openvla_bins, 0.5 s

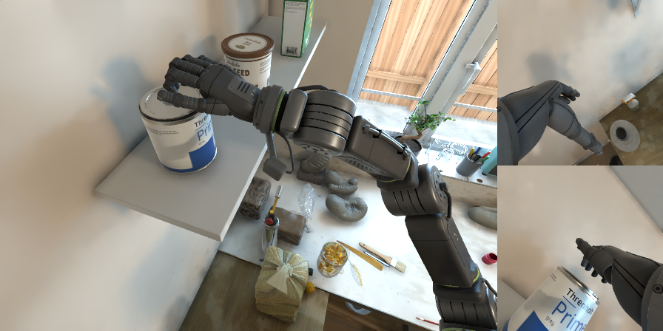R -96 -85 376, -79 13 60, -52 -66 -54, 0, tips 54 81 67, 19 67 88, 4 71 93, -11 66 89, -26 58 76. L -84 360 260, 3 67 74, 93 25 -26, 81, tips 13 10 103, 18 -89 104, 3 -90 105, -11 -90 102, -24 -88 86. Camera 2019, -3 -67 -74

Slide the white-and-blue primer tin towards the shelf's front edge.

107 127 140 128 127 129 0 128 128 128 128 128 128 128 128 128 128 128 128 128 128 128 128 128 128 128 128 128 255 128 128 128 128 128 128 128 128 128 128 128 128 128 128 128
